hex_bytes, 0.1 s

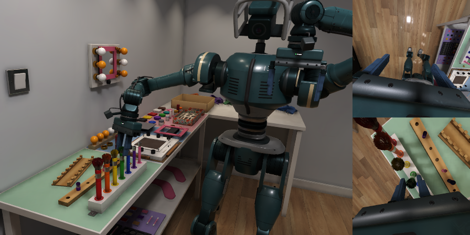R -184 405 916, -16 96 -21, -77 1 63, 30. L 329 118 716, 0 100 0, -88 0 48, 110. Base. Camera 556, 1 27 96, 100 -5 0

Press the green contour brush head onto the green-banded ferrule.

800800800800800800AA5800800800800800800000800800800
